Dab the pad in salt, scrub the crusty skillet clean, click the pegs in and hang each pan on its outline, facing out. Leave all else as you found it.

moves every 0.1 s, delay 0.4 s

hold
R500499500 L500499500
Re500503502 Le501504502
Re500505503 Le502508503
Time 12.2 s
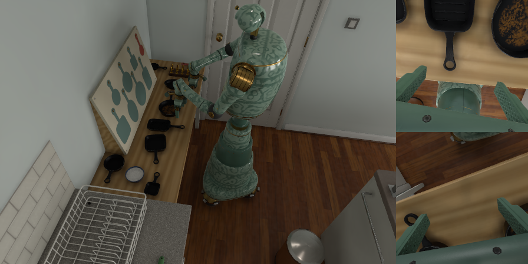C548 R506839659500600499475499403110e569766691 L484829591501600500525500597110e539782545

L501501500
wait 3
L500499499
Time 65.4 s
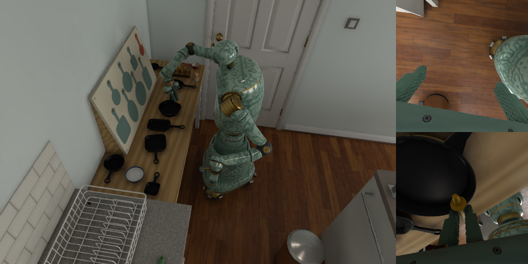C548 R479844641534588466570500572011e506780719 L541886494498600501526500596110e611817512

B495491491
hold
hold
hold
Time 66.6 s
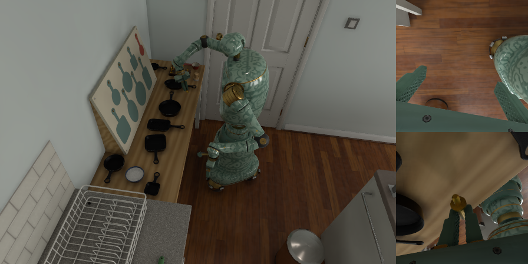C548 R492844666531588463577500564011e524781738 L538886513498600501536500593110e610816522

R501517500
R500514500
R500512501
R500507500
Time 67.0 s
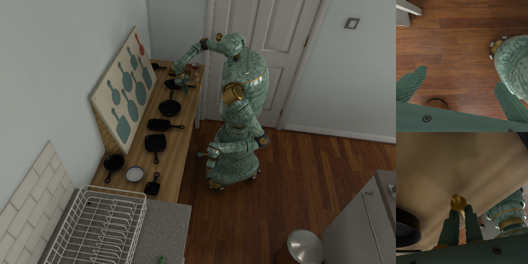C548 R492855666531588463577500564011e524787736 L538886513498600501536500593110e610817522

hold
hold
R501502500
R501501500501500500523
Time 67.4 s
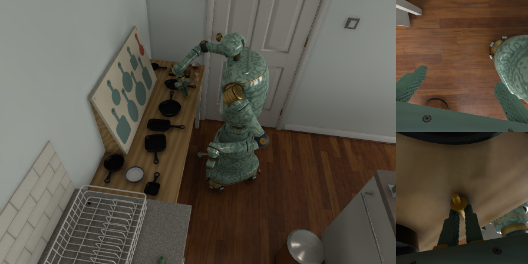C548 R492860666531587463577500564011e524789735 L538886513498600501536500593110e610816522

hold
R500499500
hold
R500497500
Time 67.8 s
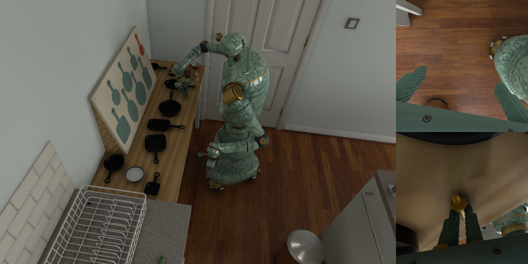C548 R492860666531588463577500564028e524789735 L538886514498600501536500593110e610817522

R500490500
R500480500
R500471501503501503500
R500468501506501505500
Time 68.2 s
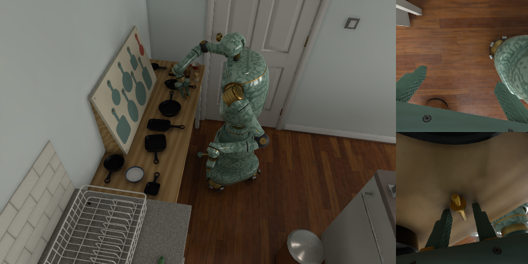C548 R492860666531588463577500564034e524789735 L538886513498600501536500593110e610817522

R499477501510500508500e496476501
R498491501512500511500e494480497
R498497501514500512500
R499498501515500512500
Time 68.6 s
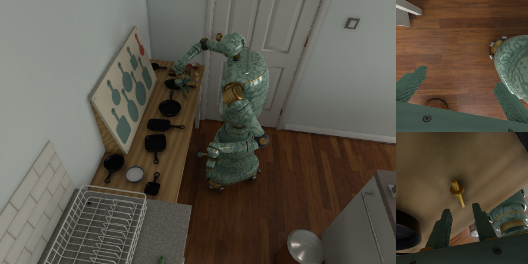C548 R492849666527590467577500563034e524782737 L538886514498600501536500593110e610817522

R499497501515500512500
R499497501515500512500
R499497501514500512500
R499497501514500512500
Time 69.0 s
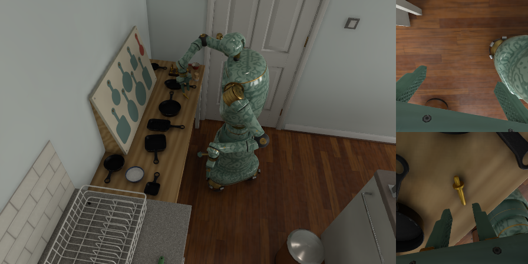C548 R491847667511598486577500563034e521775735 L538886514498600501536500593110e610816522

R499497501515500511500
R499497501515501512500
R499497501515501512500
R500497501515500512500
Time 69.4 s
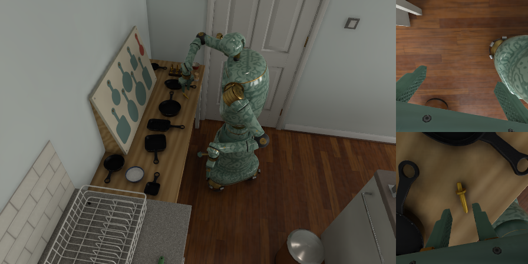C548 R491846668494600507577500563034e516769729 L538886514498600501536500593110e610816522

R500497500515500512500
R500497500514500512500
R500497500514500511500
R500497500515501511500
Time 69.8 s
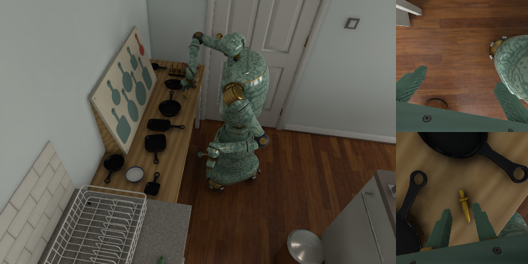C548 R490844668477593529578500563034e510763718 L538886514498600501536500593110e610816522

R500497500515501512500
R500497499515500512500
R501497500514500511500
R500497500513500510500
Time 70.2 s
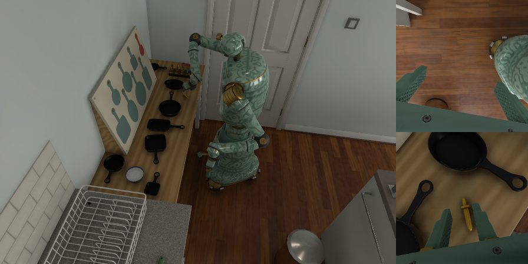C548 R490843668462579547578500563034e505758702 L538886514498600501536500593110e610816522

R500498500510500508500e500502470
R500498499506501506500
R501499500503501503500
hold
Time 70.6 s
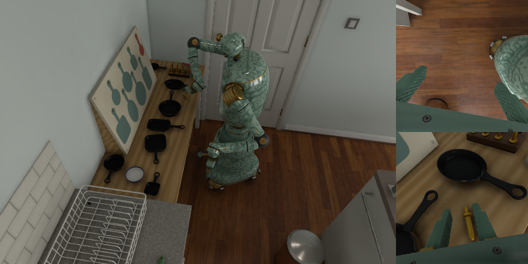C548 R490842668450561562578500563034e503756682 L538886513498600501536500593110e610816522

hold
hold
R501509501500499499500e497515509
R501517502e496527512
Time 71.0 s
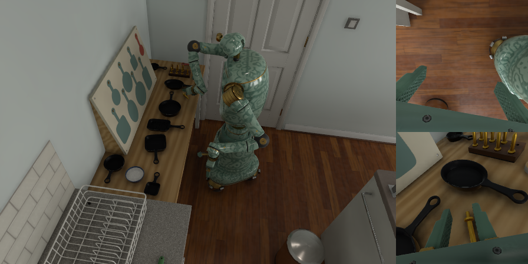C548 R490842668447554566578500562034e503757676 L538886513498600501536500593110e610817522

R501524503500498500500e497533510
R501527503e498535511
R501524502e499530509
R501518501e500521505
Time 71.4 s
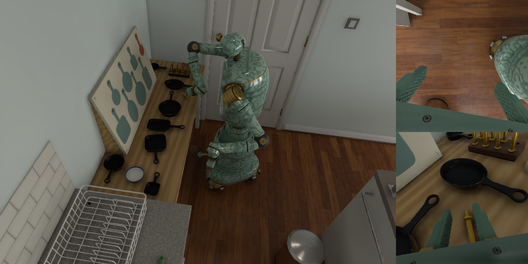C548 R490845668447554566578500563034e503762679 L538886513498600501536500593110e610817522

R500514500500499500500
R501513500
R500512500
R501512500
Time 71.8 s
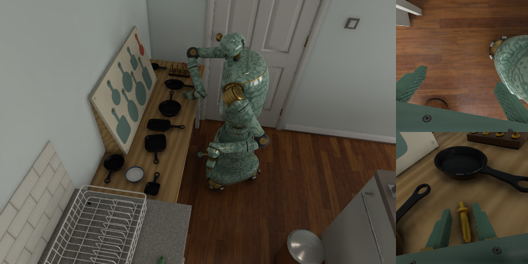C548 R490855669446554565577500564034e502774682 L538886514498600501536500593110e610817522

R500507500
hold
hold
R501503500
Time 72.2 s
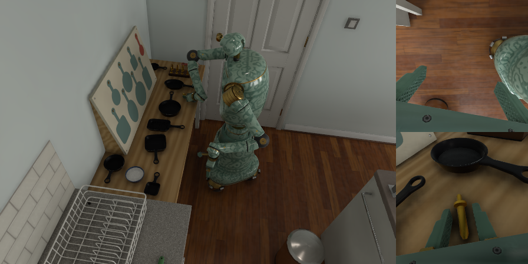C548 R490860669446553565576500565034e503779681 L538886513498600501536500593110e610817522

R500501500498500499466
hold
R500501500
hold
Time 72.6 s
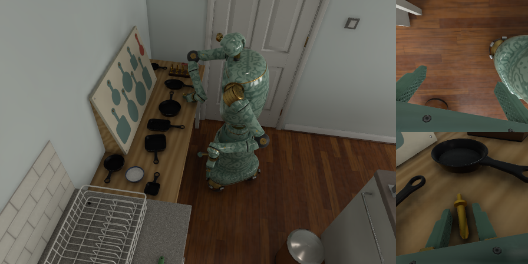C548 R490860669445553565576499565034e503779681 L539886513498600501536500593110e610817522

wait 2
R500499500
R500492500
R500482500
R499474500
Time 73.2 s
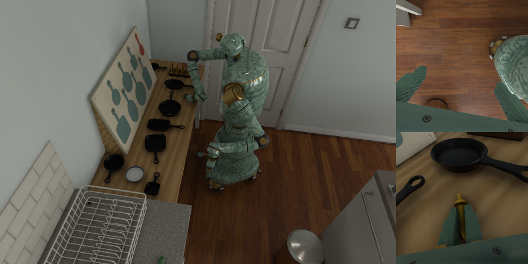C548 R490860669446553565577500564011e503778681 L538886513498600501536500593110e610817522

R497469500499500501500
R489464499498498501500e500470516
R482459498497496501500e502471524
R477455499496495501500e504471531
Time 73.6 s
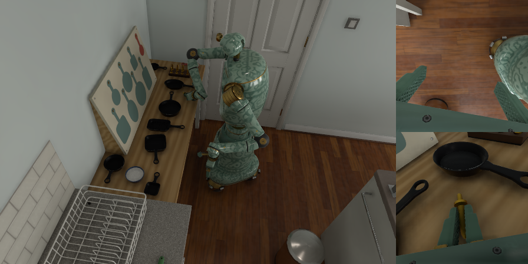C548 R490854669446554564576500565011e502772682 L538886513498600501536500593110e610817522

R475454499495494501500
R473454500494493501500
R471455501494493502500
R470456502493492502500
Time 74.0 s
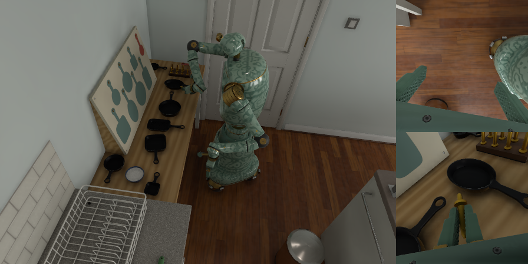C548 R484837669442557558573504568011e503760691 L538886514498600501536500593110e610817522

R468457504493490501500
R466459506492489501500
R464462508491489501500
R462465510491488500500
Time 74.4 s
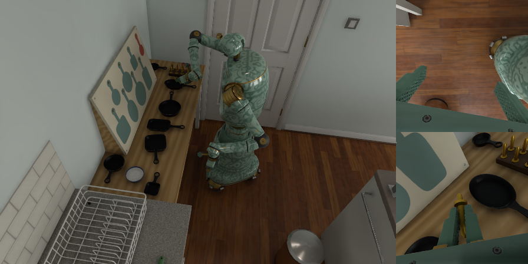C548 R471818669436561546565512575011e508752708 L538886513498600501536500593110e610817522

R461468512490487499500
R460471514489486499500
R459475516489486498500
R458477518488486498500
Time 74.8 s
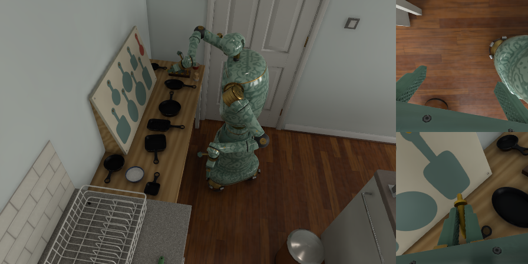C548 R456802672430566527553522582011e515754725 L538886513498600501536500593110e610817522

R458480519488487497500
R460483519488488497500
R464485516489490497500
R473489512492492497500
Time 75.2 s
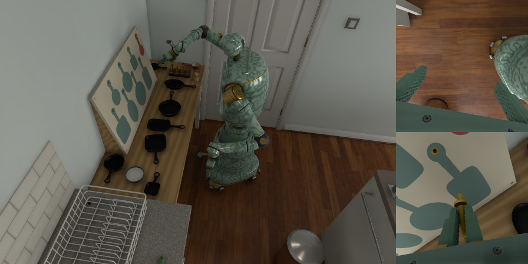C548 R439790678430571502537534586011e521759735 L538886513498600501536500593110e610817522

R482493508495495498500
R491497503497498499500
hold
hold
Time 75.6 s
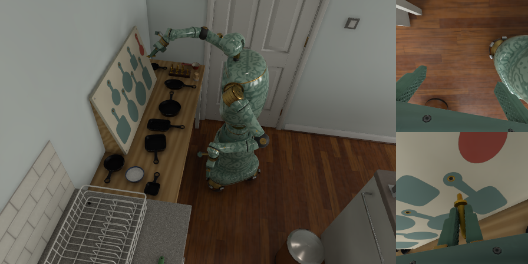C548 R423783686434573481526546585011e519761733 L538886514498600501536500593110e610817522

hold
R497504497
R493508495
R489511492
R488511491
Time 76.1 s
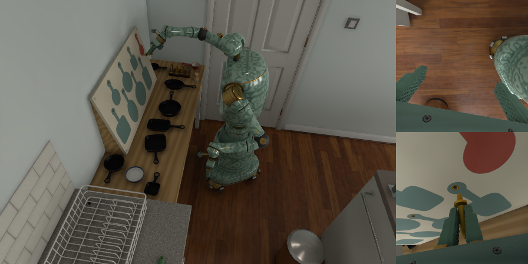C548 R421782687435573478525548584011e518762732 L538886514498600501536500593110e610817522

R490510492500500500500
R493507494
R497503497
hold
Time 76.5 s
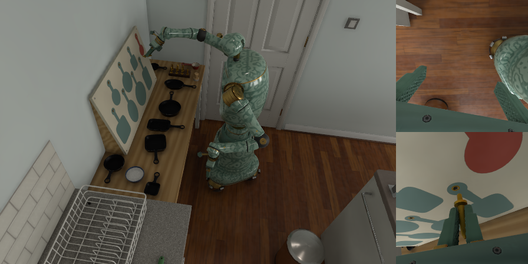C548 R417786684435573478525548584011e515763728 L538886514498600501536500593110e610817522

hold
hold
hold
hold
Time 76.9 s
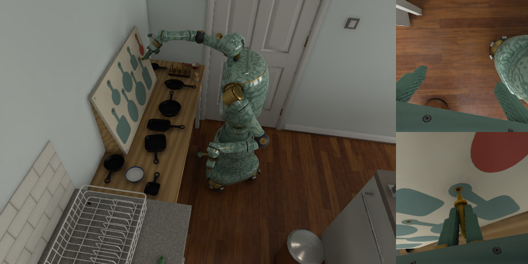C548 R415789682435573478525548584011e514764726 L538886513498600501536500593110e610817522

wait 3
R496499500
R491500501
R488502501
R489502501
R493501501
hold
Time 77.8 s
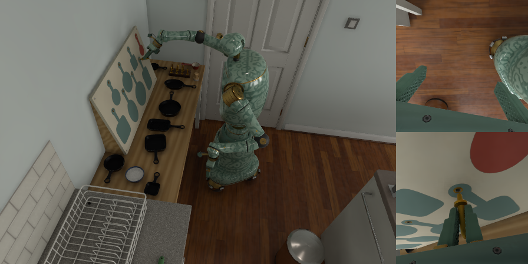C548 R414789682435573478525548584011e513764724 L538886514498600501536500593110e610817522

R498500500
hold
R497500500
R490502501
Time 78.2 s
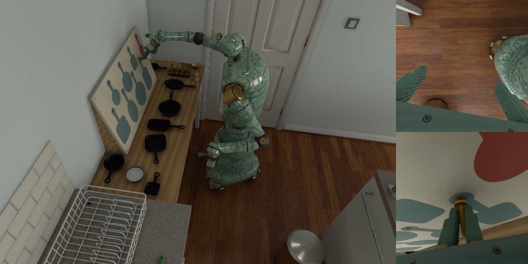C548 R410790683436573478525548584011e511765721 L538886514498600501536500593110e610817522

R484503502
R488502502
R496500501
R498500501
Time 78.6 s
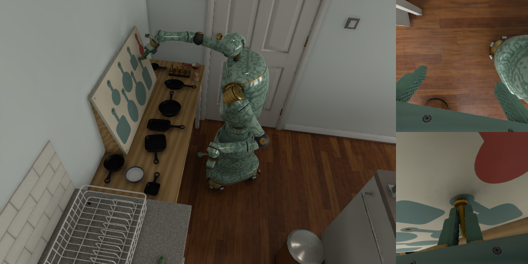C548 R409790683436574477525548584011e510765720 L539886514498600501536500593110e610817522

hold
R497499500
hold
R498499500
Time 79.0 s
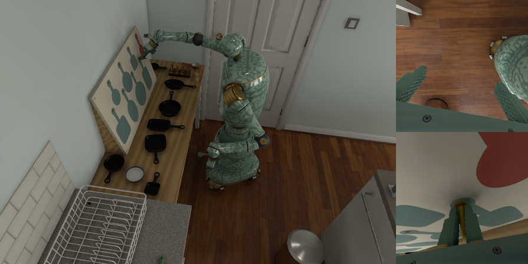C548 R408790683436574477525548584011e510765719 L538886514498600501536500593110e610817522

R500499500
R503498499
hold
hold
hold
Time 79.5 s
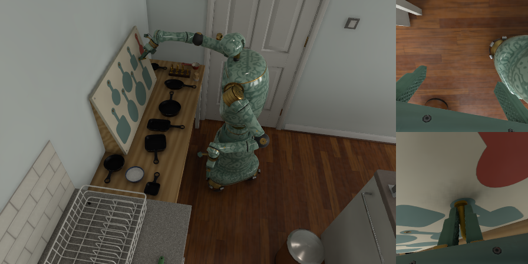C548 R408790683436573477525548584011e510765720 L538886514498600501536500593110e610817522

R502498499500500500514
R501498500
R500499500
R501500500
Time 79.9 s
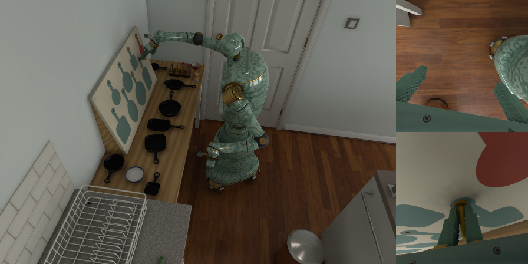C548 R408790683435573478525548584011e511765720 L538886514498600501536500593110e610817522

R510498499
R521494498
R535490496e518493528
R545490498500499499500e523491533
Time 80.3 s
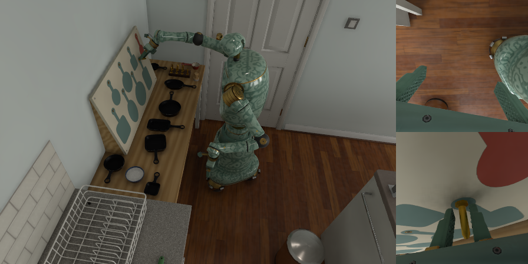C548 R408790683435573478525548584025e510765720 L538886513498600501536500593110e610817522

R548499513502499495500
R545510528503500490500
R541517537503500488500
R539520540504500487500
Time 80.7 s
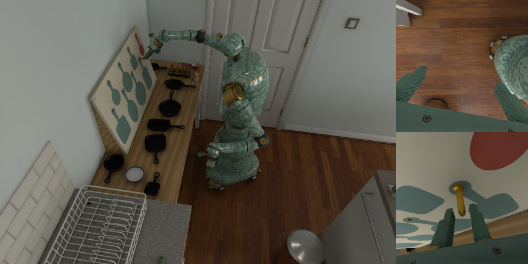C548 R422787682435573478525548584025e518763731 L538886514498600501536500593110e610816522

R538523541504500487500
R537524541504500487500
R536527541505500486500
R534530541505499486500
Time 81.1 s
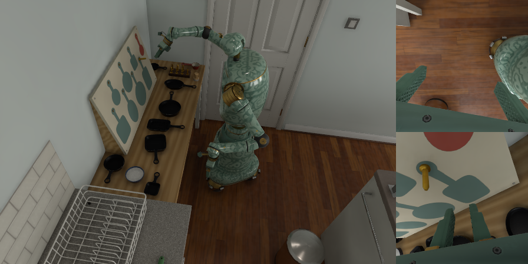C548 R439793696447583482531539586025e529763743 L538886514498600501536500593110e610817522

R533532541505500486500
R531533540504500487500e519504511
R530534538504500487500
R530535537504500487500
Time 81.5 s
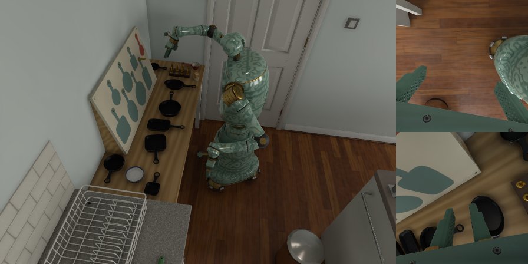C548 R454804713463592487537527589025e539766751 L538886513498600501536500593110e610817522

R529537536504500488500
R528537535504500489500
R526536533504500490500
R524534529504500490500
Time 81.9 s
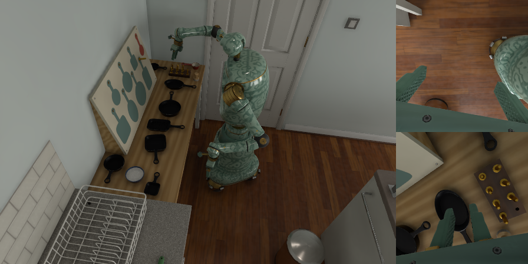C548 R467818729480598493541515590025e547768755 L538886514498600501536500593110e610816522

R519527523503500492500
R513518515502500495500
R507509507
R502503502
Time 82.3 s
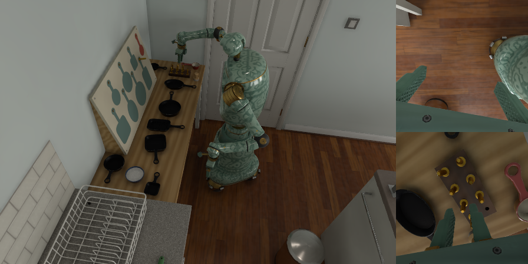C548 R478834743496600498542504591025e552773757 L538886514498600501536500593110e610816522

hold
hold
hold
hold
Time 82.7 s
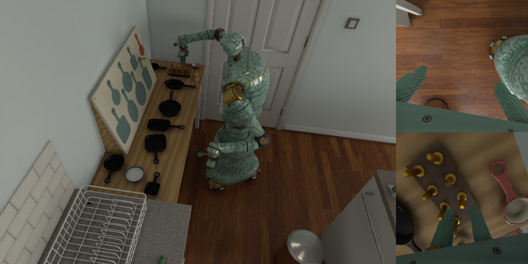C548 R482839747500600500542500591025e553774758 L538886514498600501536500593110e610816522

R501509499
R501519499
R501527499
R500529500
R501526500
R501520500
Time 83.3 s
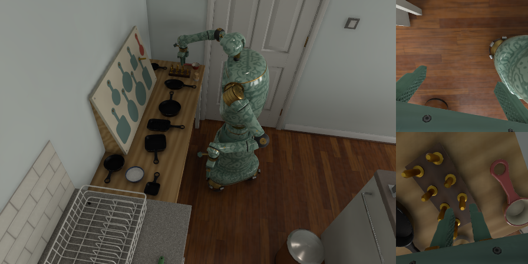C548 R482843747500600500542500591025e552775758 L538886513498600501536500593110e610816522

R500512500
R500504500
hold
R501499500500500500475
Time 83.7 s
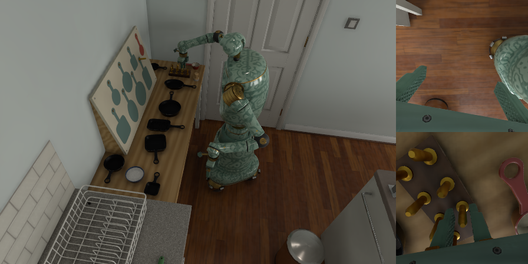C548 R482854747500600500542500591025e551780757 L538886514498600501536500593110e610816522

hold
hold
hold
hold
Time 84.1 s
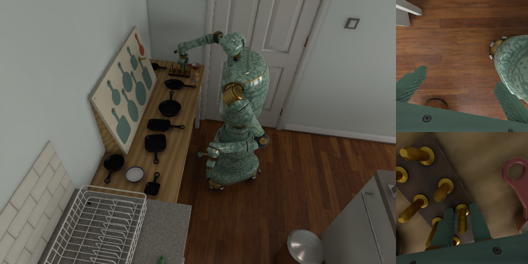C548 R482855747500600500542500591025e551780756 L538886514498600501536500593110e610816522

hold
hold
hold
R500499500
R500491500e500493501
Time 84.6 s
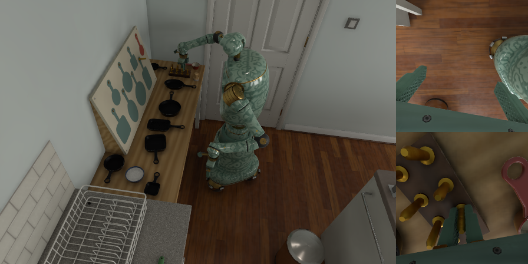C548 R482855747500600500542500591011e551780756 L538886514498600501536500593110e610816522

R499480499501500501500
R494468495501500505500
R488461490501500509500
R482455486501500513500
R478452482502500515500
R476451481502500516500
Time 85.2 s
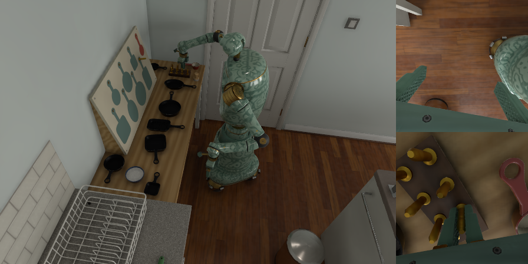C548 R481849747499600501542500591011e552777757 L538886514498600501536500593110e610816522

R475451480502500517500
R473452480502500518500
R471453480502500518500
R470455479502500517500e489489496
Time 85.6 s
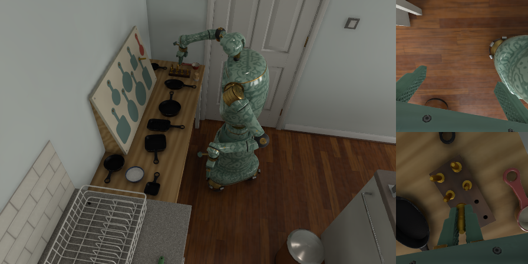C548 R473830740480598503542506591011e554772758 L538886514498600501536500593110e610816522

R469455478503500518500
R467456478503500519500
R466456478502500519500
R465457479502500519500
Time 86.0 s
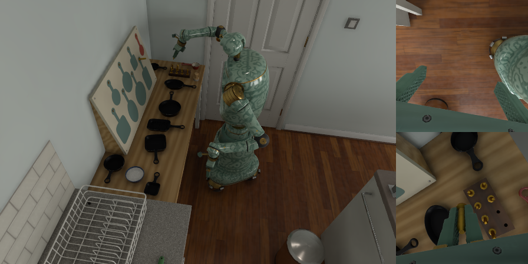C548 R462810732456589506539513591011e551768757 L538886514498600501536500593110e610817522

R464458479503500519500
R463459480503500519500
R462459480503500519500
R462459481503500519500
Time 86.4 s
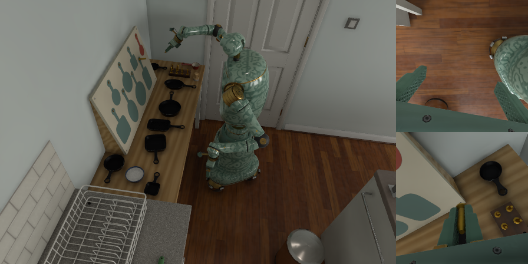C548 R447792723434574509535520591011e544765754 L538886513498600501536500593110e610817522

R463459481503500519500e476494481
R465460483502500518500
R469462485502499516500
R476471489502500513500
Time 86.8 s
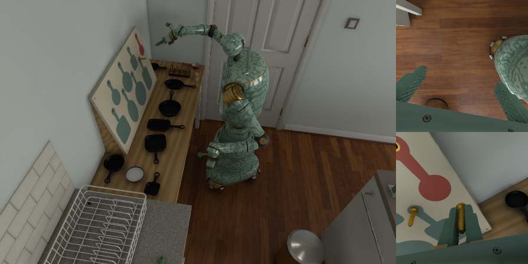C548 R431775714416554512529525592011e533763747 L538886514498600501536500593110e610817522

R484481493502500509500
R492491497
hold
hold
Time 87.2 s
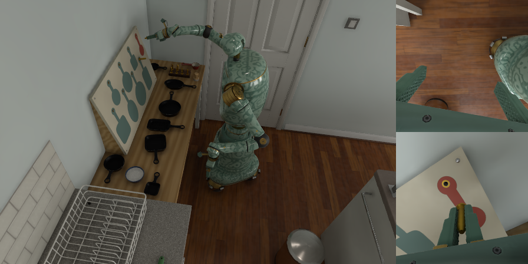C548 R417758707406532513522528593011e525761739 L538886513498600501536500593110e610817522

hold
hold
hold
hold
